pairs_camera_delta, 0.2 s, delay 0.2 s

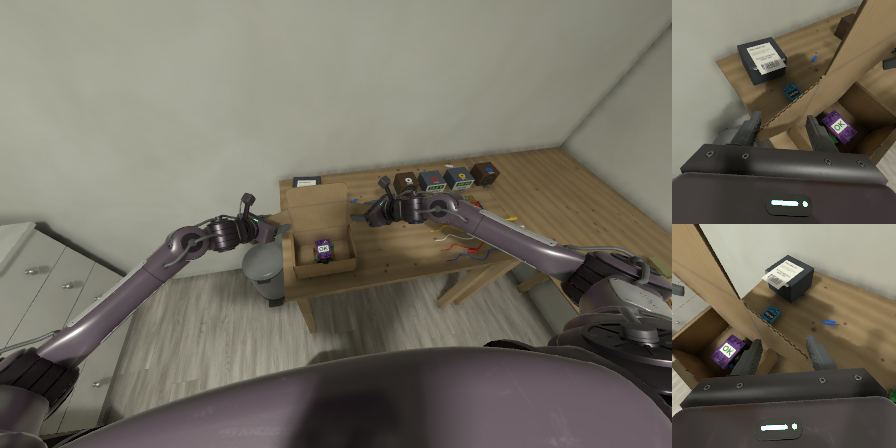R 83 -44 758, -58 -2 81, 65 -61 45, 63. L -188 -5 730, 39 -15 91, 86 41 -30, 64. Base. Head -10 53. Camera 1547, 0 -59 -80

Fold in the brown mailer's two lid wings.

R: position x=+4 y=+13 z=-9 rotation rx=+0.0 ry=+4.5 rz=+6.0 grip=-21 | L: position x=+1 y=+13 z=-9 rotation rx=-0.1 ry=-4.8 rz=-6.3 grip=-26 | base forward=+0 left=+0 turn_left=+0.0
